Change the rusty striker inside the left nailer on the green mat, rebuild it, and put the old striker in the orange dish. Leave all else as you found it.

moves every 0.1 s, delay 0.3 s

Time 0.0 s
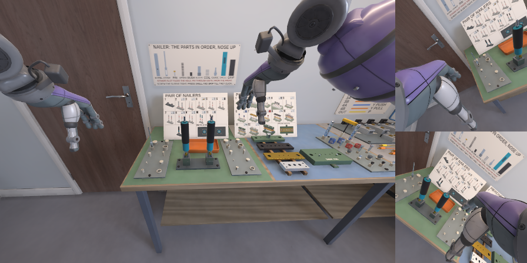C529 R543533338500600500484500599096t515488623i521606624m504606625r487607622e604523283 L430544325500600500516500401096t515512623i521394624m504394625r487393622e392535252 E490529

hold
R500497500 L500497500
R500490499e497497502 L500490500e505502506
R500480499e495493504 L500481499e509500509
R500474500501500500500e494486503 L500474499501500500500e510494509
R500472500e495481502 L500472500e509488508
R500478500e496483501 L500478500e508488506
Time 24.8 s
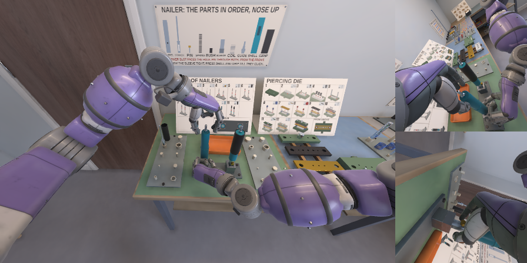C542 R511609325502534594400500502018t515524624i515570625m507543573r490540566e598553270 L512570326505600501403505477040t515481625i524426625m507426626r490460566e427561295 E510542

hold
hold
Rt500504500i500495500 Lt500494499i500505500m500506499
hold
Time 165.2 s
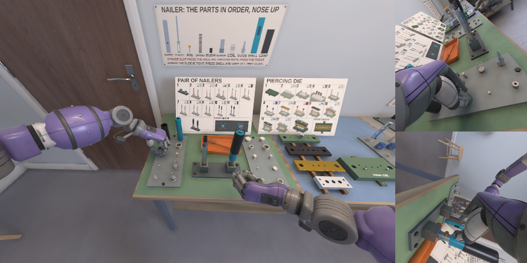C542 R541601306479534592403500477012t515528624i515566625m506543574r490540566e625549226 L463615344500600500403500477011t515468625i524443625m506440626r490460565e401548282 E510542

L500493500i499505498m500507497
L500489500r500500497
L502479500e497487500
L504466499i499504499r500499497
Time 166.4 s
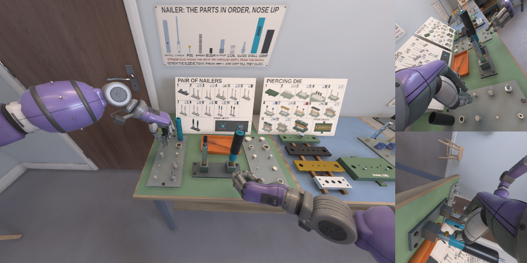C542 R541601306479534592403500477012t515528624i515566625m506543574r490540566e625549226 L476589340500600500406500465010t515467625i524443626m506440626r490458556e399536283 E510542

L541464485500487499500
L541465485499487499500
L539467486499488500500
L533471488500488500500
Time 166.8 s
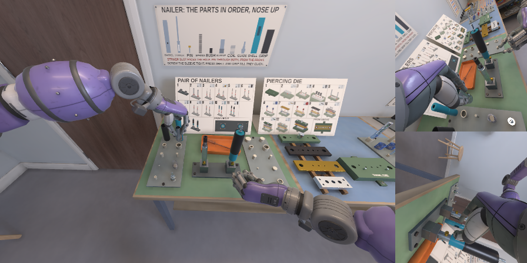C542 R541601306479534592403500477012t515528624i515566625m506543574r490540566e625549226 L492574334500600500414500449010t515467625i523443625m506440626r490457556e406530289 E510542

L527479490500490500500e523482513
L519492493500494500500
L512502496t499488496i500504498m500508496
L506510498t499490497i500503499
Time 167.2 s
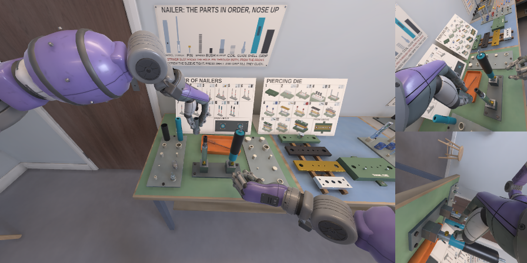C542 R541601306479534592403500477012t515528624i515566625m506543574r490540566e625549226 L507561328500600500425500434010t515467625i523443625m506440626r490457556e417523297 E510542

L502511499500488500500
L500507499500468500500m500507497
L501501500500453500500
L501499500500447500500t500488496i499504498m500508496e539486514
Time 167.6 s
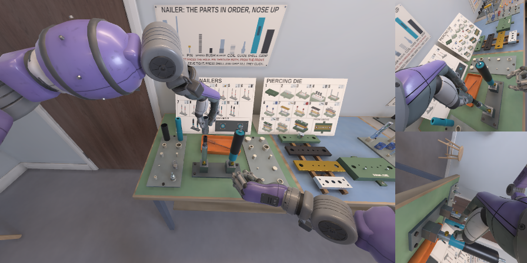C542 R541601306479534592403500477012t515528624i515566625m506543574r490540566e625549226 L512562326500600500428500431010t515467625i524443625m506440626r490457556e420522298 E510542

L501500501500445500500t500487496i499505498m499509496
Re500500500 L500500501501446500500t500486496e549479510
L500500500500446501500e551465503
L500499499500445501500e553452495
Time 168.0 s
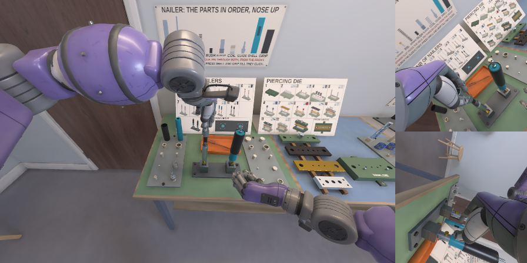C542 R541601306479534592403500477012t515528624i515566625m506543574r490540566e625549226 L512563326501600499486499401010t515467625i524444625m507440625r490457556e434518304 E510542

L500499499500446501500m500510496e553454489
L499498501500445501500e549466488
L499499501500445501500e545480489
L500499500500446501500e540488490
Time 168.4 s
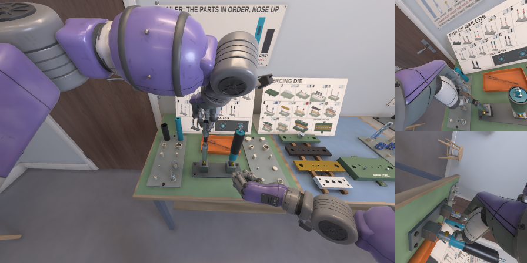C542 R541601306479534592403500477012t515528624i515566625m506543574r490540566e625549226 L512564326501600500558499419010t515467625i524444625m506440625r490457556e454502302 E510542

L501499500500458500500
L501499500500478500500e514499497
hold
Lt499488496i499503499
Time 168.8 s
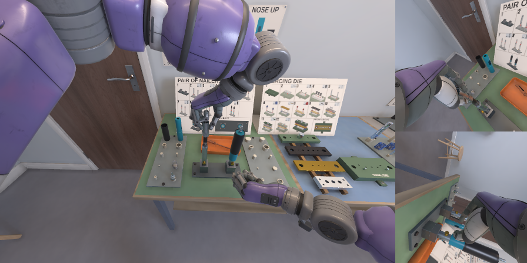C542 R541601306479534592403500477012t515528624i515566625m506543574r490540566e625549226 L512563326500600500599500483010t515467625i524444625m506440626r490457556e470497299 E510542

Lt499490497i499502500m500508496
L499500501500501501500
L499501502501500502500
L500503502t500490497
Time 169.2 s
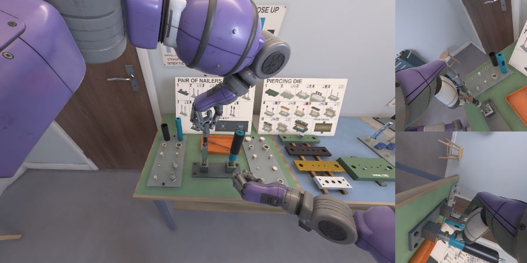C542 R541602306479534592403500477012t515528624i515566625m506543574r490540566e625549226 L512563326500600500600500494010t515467625i524444625m506440626r490457556e471497298 E510542

L500504501501500501500
L500506500
L500507500
L500508500
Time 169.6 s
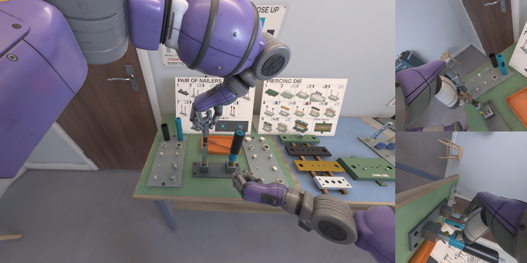C542 R541601306479534592403500477012t515528624i515566625m506543574r490540566e625549226 L511564327498600501600502494011t514468625i524444626m507440625r490457556e472497298 E510542

L500508500
L500507500
L500506500
L500504500
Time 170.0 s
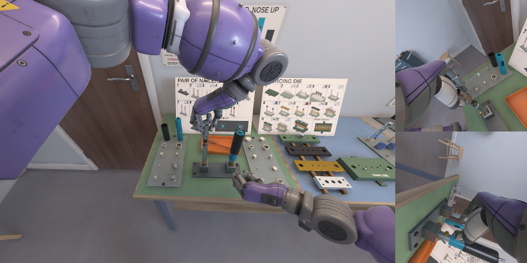C542 R541601306479534592403500477012t515528624i515566625m506543574r490540566e625549226 L511567327498600501600502493011t514468625i524444626m507440625r490457556e472499299 E510542

hold
hold
hold
L500505499
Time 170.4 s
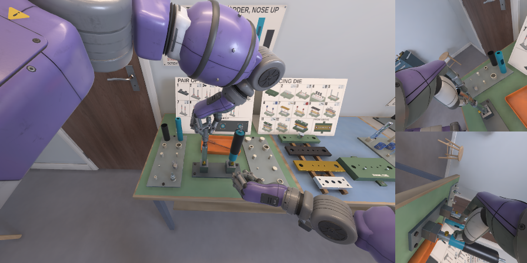C542 R541601306479534592403500477012t515528624i515566625m506543574r490540566e625549226 L511569327498600501600502493011t514468625i524444626m507440625r490457556e472500299 E510542

L500511499
L500516499
L500517499
L500513499
L500509500500504500500
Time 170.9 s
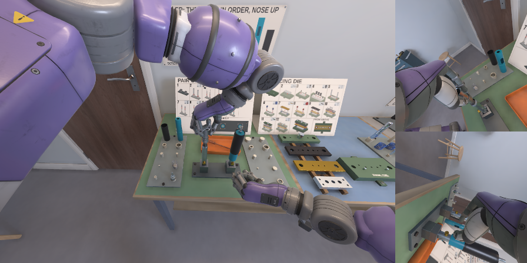C542 R541601306479534592403500477012t515528624i515566625m506543574r490540566e625549226 L511572327498600501600502493011t514468625i524444626m507440625r490457556e473502300 E510542

L500505500500522500500
L500502500499542500500t501489497e483486498
L500501499499554500500t501488497m499508497
L499501499499557501500t500487496i499504498e464492501
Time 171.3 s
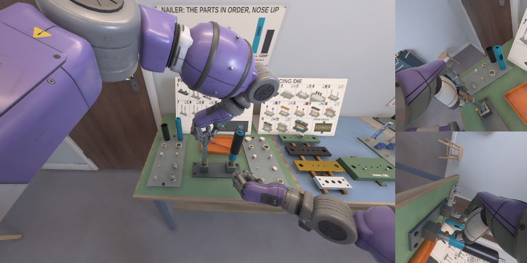C542 R541602306479534592403500477012t515528624i515566625m506543574r490540566e625549226 L511577327498600501599502488010t515468625i524444626m507441625r490457556e472503301 E510542

L499501500499557501500t499486496i499505498m499508496
L500501501498555501500t497487496
L500501500498556501500
L499501500499556500500e447502494
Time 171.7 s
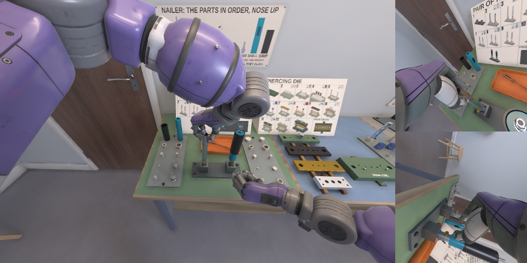C542 R541601306479534592403500477012t515528624i515566625m506543574r490540566e625549226 L511577327498600502564502423010t517467625i524443626m506442625r490457556e458499301 E510542

L499500500499556500500
L499500500499555500500e452506489
L499501500499551500500
L499501500499546500500
